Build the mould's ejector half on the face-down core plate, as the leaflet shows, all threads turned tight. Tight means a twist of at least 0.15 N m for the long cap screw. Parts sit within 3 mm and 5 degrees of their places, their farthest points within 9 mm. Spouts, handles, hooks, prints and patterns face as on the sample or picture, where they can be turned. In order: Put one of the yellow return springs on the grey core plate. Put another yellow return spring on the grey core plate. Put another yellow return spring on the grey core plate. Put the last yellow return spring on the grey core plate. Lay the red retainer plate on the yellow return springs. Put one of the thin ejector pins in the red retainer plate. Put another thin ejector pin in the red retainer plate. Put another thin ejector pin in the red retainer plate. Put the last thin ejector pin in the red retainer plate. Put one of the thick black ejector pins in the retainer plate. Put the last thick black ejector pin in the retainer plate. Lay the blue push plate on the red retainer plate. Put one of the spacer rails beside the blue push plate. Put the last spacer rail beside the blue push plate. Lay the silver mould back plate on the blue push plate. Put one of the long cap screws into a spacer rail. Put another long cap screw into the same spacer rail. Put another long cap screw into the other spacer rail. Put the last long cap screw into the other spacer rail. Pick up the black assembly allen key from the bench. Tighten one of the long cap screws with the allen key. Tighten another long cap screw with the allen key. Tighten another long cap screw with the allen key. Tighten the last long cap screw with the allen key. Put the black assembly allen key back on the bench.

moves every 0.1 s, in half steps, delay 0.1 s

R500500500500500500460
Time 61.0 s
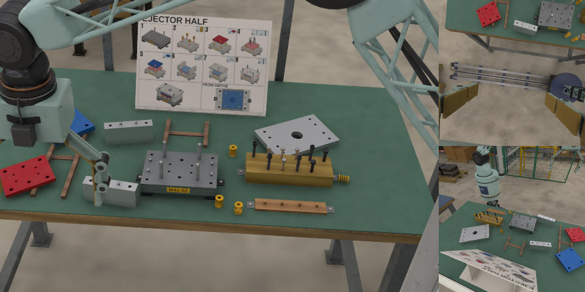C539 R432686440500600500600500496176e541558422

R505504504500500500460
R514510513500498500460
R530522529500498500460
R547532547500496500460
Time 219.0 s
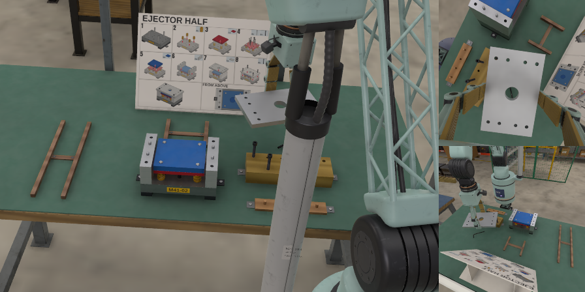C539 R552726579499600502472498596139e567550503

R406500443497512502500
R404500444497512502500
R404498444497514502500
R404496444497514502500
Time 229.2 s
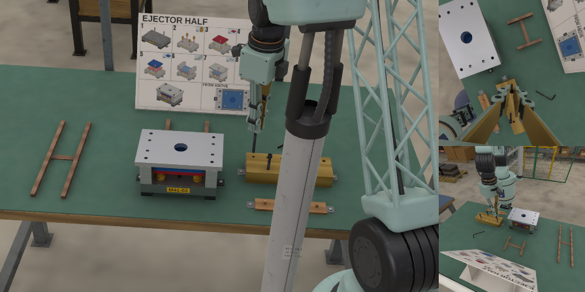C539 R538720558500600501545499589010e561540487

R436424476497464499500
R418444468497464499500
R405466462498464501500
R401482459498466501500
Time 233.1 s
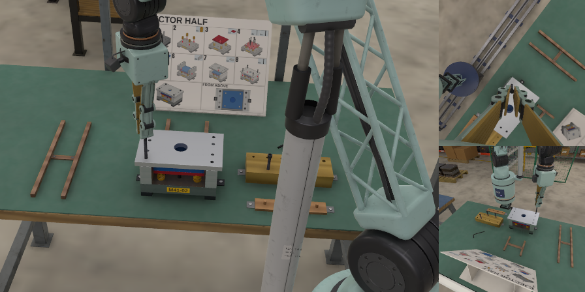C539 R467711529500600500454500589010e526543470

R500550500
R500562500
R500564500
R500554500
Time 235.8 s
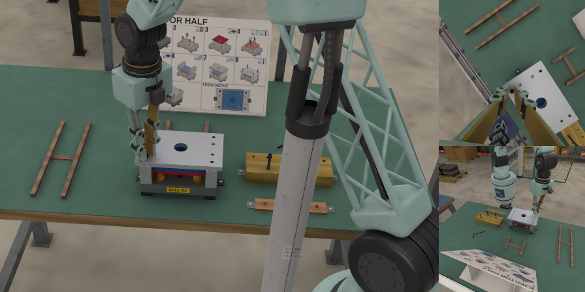C539 R467728529500600500570500572022e518551478

hold
hold
R500498500
R500494500
R500482500
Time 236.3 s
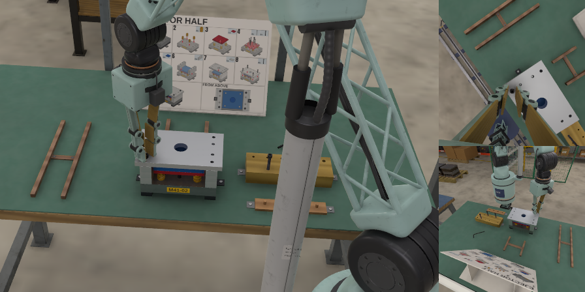C539 R467728529500600500570500572022e519550477

R503472501
R514468504
R532474507498498501500
R562488513498494501500
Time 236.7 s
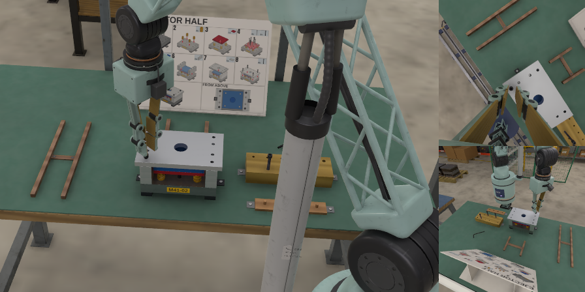C539 R470722530500600500569500572022e523547475

R588500517500494500500
R604508521500494500500
R609508521499492498500
R613510521501492497500
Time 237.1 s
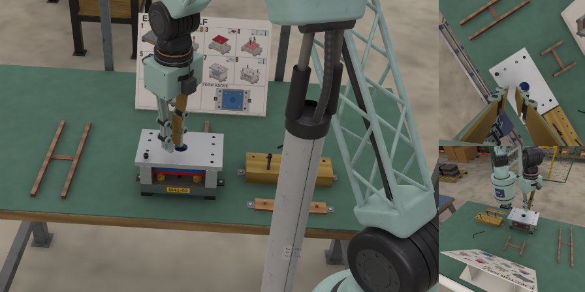C539 R490723534498600500566501576022e534544478

R614510523501492497500
R616508522501494497500
R612508524500494496500
R613510521502492495500
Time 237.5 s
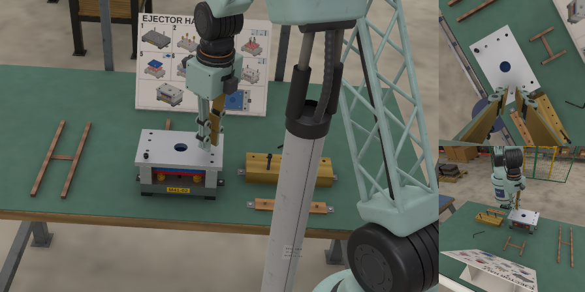C539 R513725538498600500562502579022e546541482

R614510523502492495500
R614510523500492496500
R611512522500492496500
R601522521502494495500
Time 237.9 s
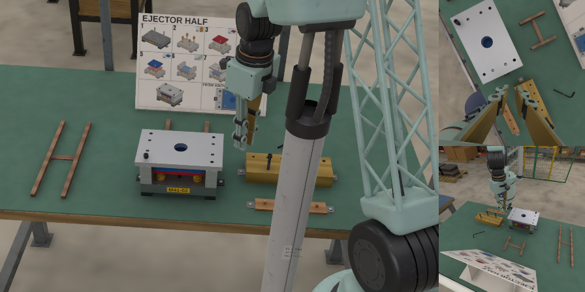C539 R536727543498600499557502582022e559541487

R586532518502494495500
R555546512502494495500
R529550507
R511540503502498496500
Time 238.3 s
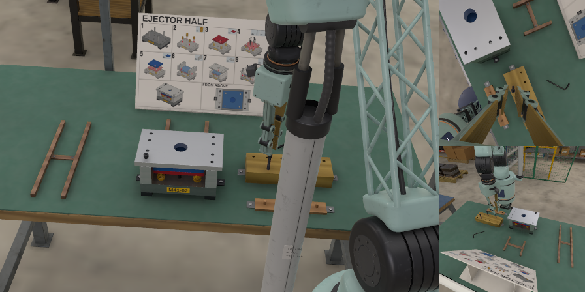C539 R549735545499600499554501584022e564545495

R503524501501498497500
R500510500
hold
hold
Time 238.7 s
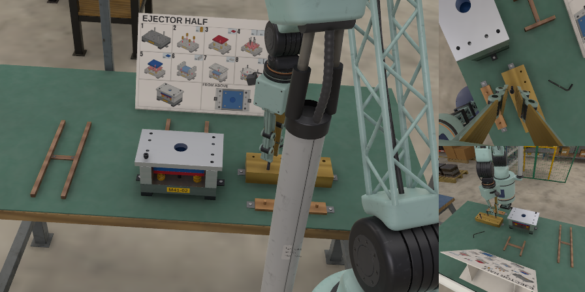C539 R549738545500600500553500585022e563547498

R500498500502500499478
R500500500
hold
hold
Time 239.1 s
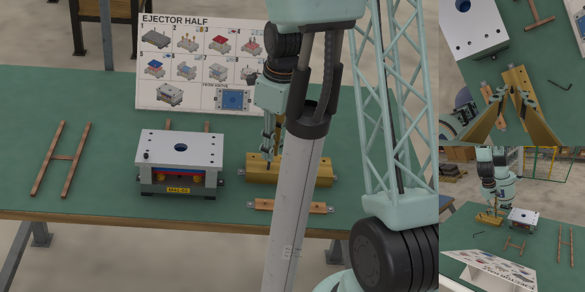C539 R549738545500600500553500585013e563547497

hold
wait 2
R500494500
R500484500
R500462500
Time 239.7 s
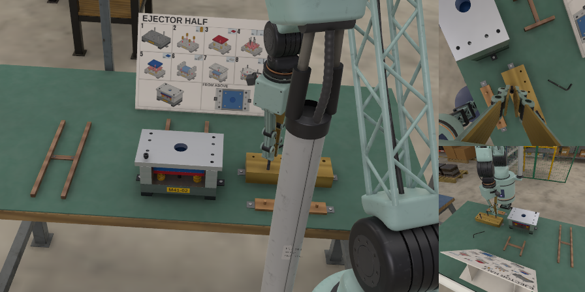C539 R549737545500600500553500585010e563546496

R500442500
R496418500498490501500
R488402502498478501500
R470398503497468499500
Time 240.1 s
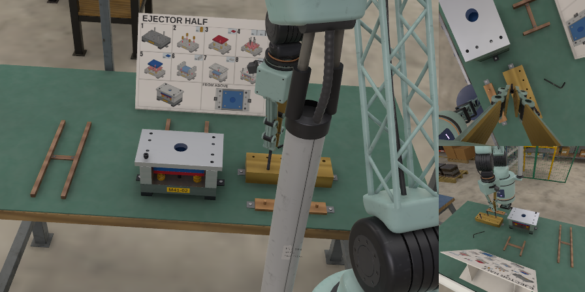C539 R549727545500600501551499586010e565540488

R448408506499466498500
R423430509499464498500
R405452510498466501500
R392474513498466501500
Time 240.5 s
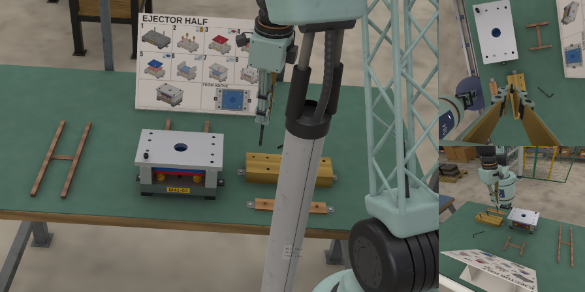C539 R537707547501600501527499596010e562533473

R388488513499466503500
R385494512500464504500
R385496512500464504500
R385496512500464504500
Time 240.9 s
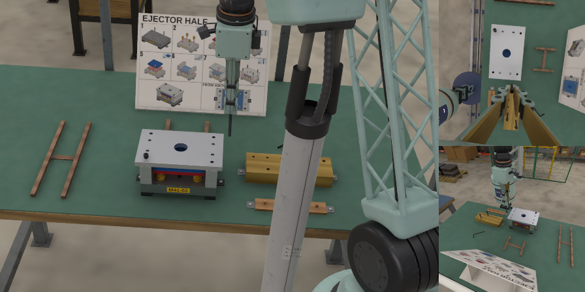C539 R515703549502600500503500600010e551537475

R385496512500466504500
R385496512500466504500
R387496511500466504500
R391498514500466504500
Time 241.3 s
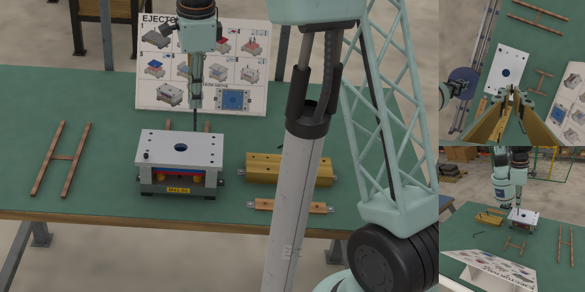C539 R495702551502600500482500598010e542540477

R398498512499468503500
R414498510499472503500
R428498506500478504500
R450498505500486504500
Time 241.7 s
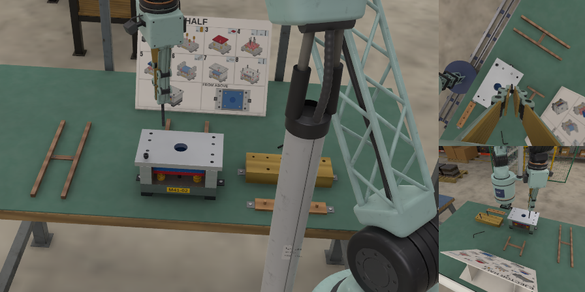C539 R472701554502600500459501591010e530547480

R470500503500490504500
R483502503
R494502501501498502500
hold
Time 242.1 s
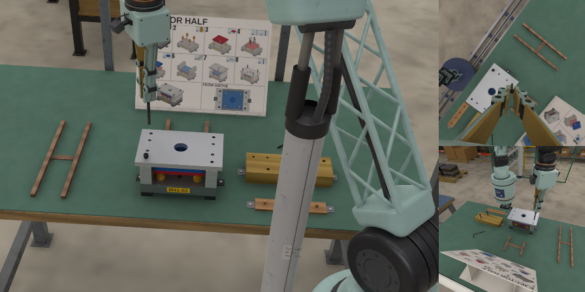C539 R467701555500600500454500589010e528548481

hold
hold
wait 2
R503514501
R505528504
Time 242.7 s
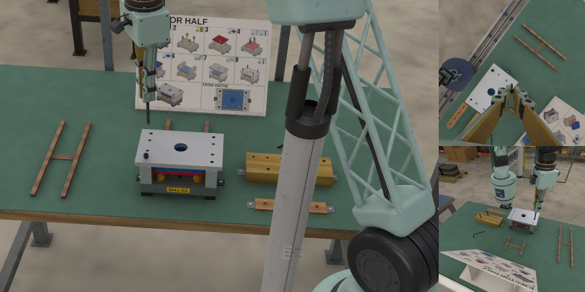C539 R467701555500600500454500589010e528548481

R507538505
R507536505
R505528502
R503520501
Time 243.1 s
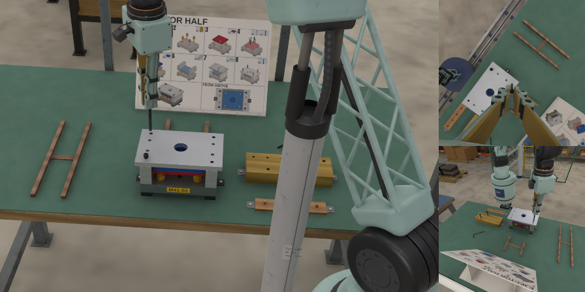C539 R468708555500600500454500589010e526550484

R500512500
R500508500
hold
hold
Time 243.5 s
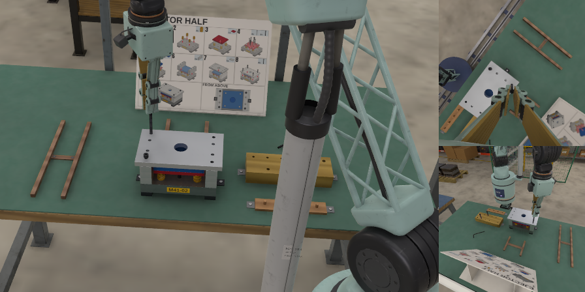C539 R468711556500600500454500589010e526551485

hold
R500512500
R500528500
R498550501
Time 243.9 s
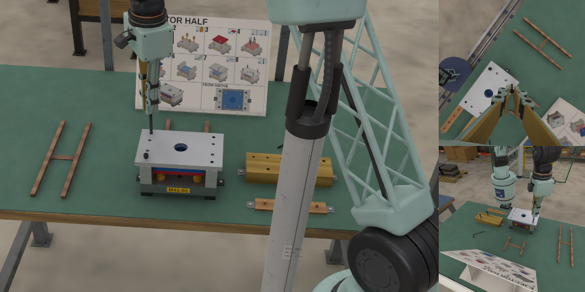C539 R468712555500600500454500589010e525552486

R498562501
R500564500
R500556500
R501538497
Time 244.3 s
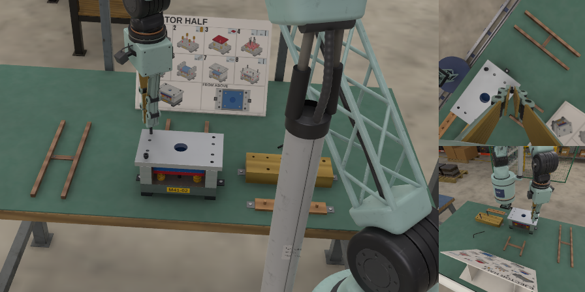C539 R468725556501600500454501589010e521558491

R500526500501506502500
R500510500501534502500
R500508500500566500500
R500508500499584498500
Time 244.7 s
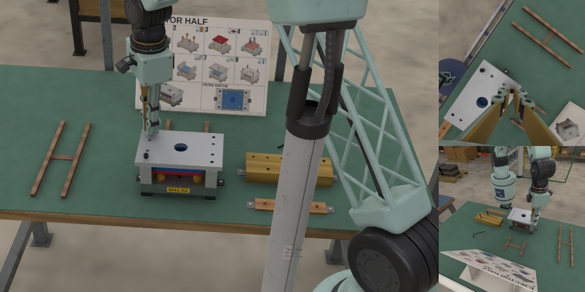C539 R468728555499600500468499595010e520558492

R500508500500588500500
R500508500500588500500
R500506500500588500500
R500506500498588501500
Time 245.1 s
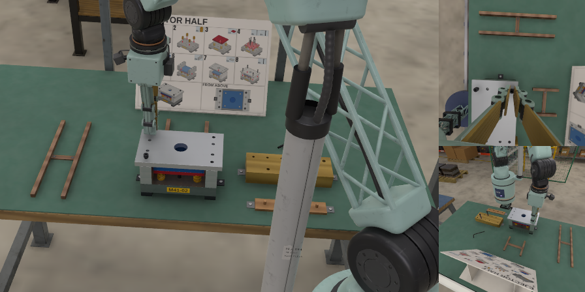C539 R468728555500600501528499596010e520559492

R500504500498584501500
R500504500498558501500
hold
hold
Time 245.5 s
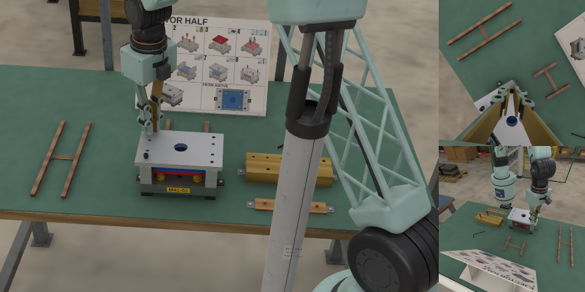C539 R468728556500600500570500572010e520559492

hold
R500500500
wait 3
R500500500500500500511
R500502500
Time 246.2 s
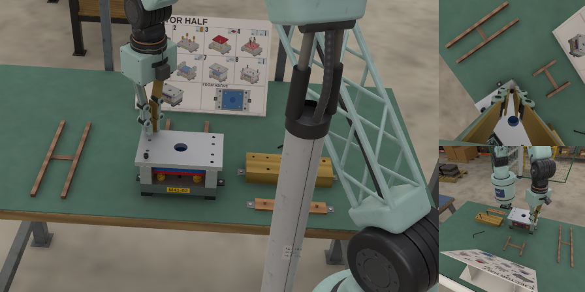C539 R468728556500600500570500572011e520559492

R500504500
hold
hold
R500498500
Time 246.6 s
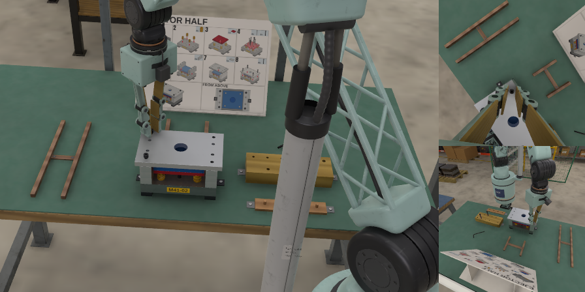C539 R468729556500600500570500572022e520559492

R500494500
R500482500
R502472499
R515468498500498500500
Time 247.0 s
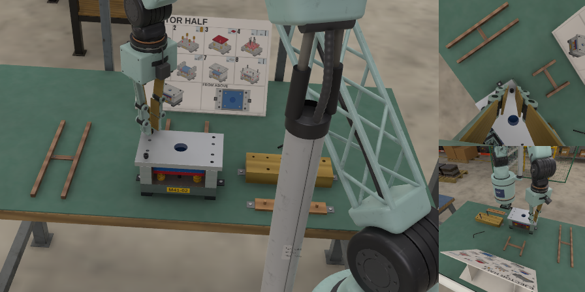C539 R468725556500600500570500572022e521557491

R536474495500496500500
R567488492500494500500
R591500490499494498500
R609508489499492498500
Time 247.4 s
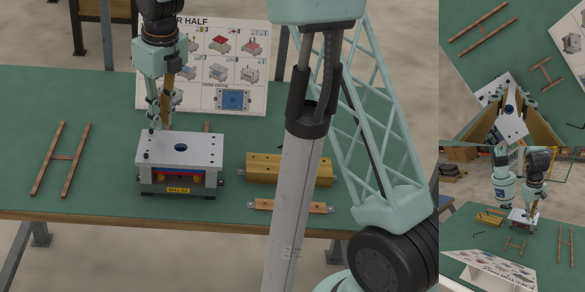C539 R480722554499600500567500574022e529552489

R615508488499492498500
R618508486499492498500
R618510486499492498500
R618510486498492497500
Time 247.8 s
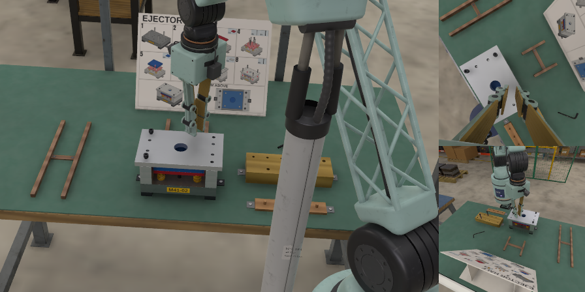C539 R504724551498600500562501578022e542546488

R618508486500492496500
R618508489500490496500
R618510486500490496500
R618510489500492496500
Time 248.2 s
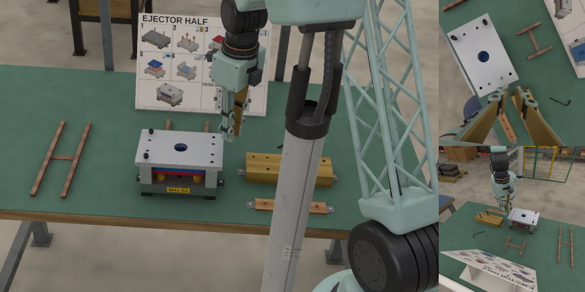C539 R528726549498600500557501582022e555543489

R617508487500492496500
R618508486500492496500
R617510487500492496500
R613510489500492496500
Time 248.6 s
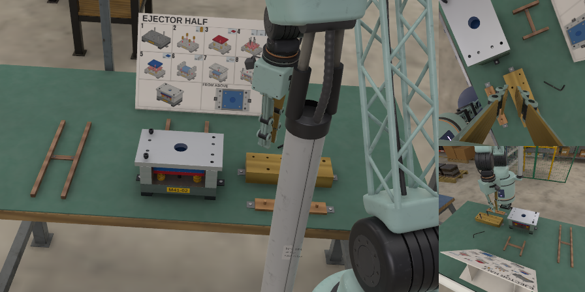C539 R552728546498600501552501585022e568540489

R604508489499492494500
R586506490499494494500
R563506494500496496500
R544504496500496496500
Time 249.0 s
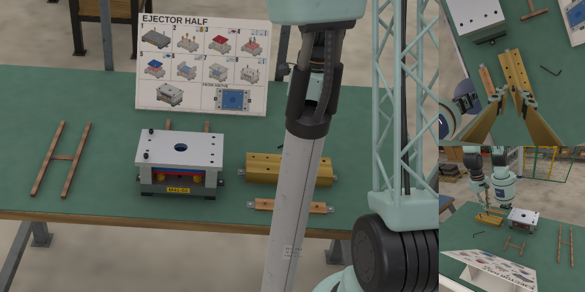C539 R570729544498600501548500588022e578540490

R527502499
R511500499
hold
hold
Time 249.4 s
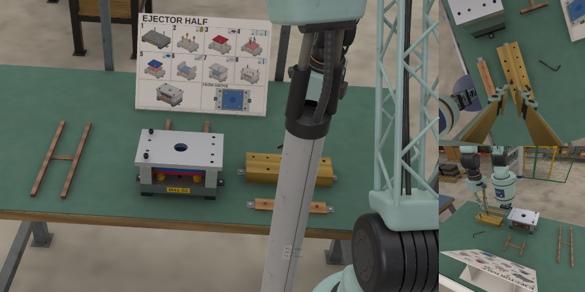C539 R574730543499600500547500588022e580540490

hold
B500506496
B500519487
B500533478
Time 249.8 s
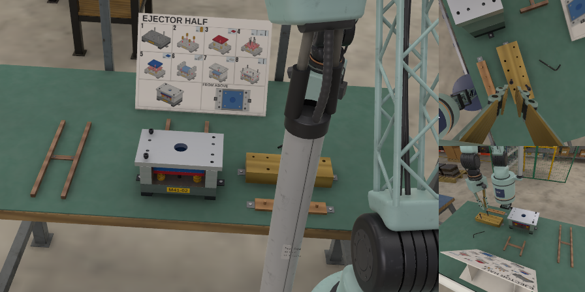C539 R573730544500600500548500588022e578540490

B499538475
B499532479
B500517488
hold
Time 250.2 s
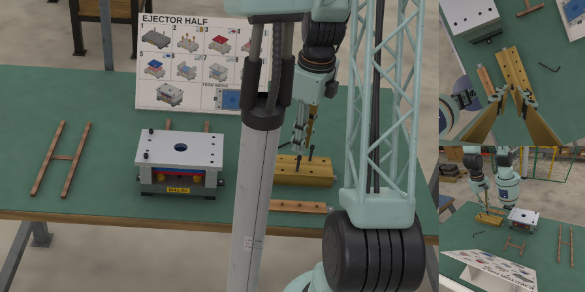C539 R568730545500600500553500585022e571540491

hold
hold
hold
hold
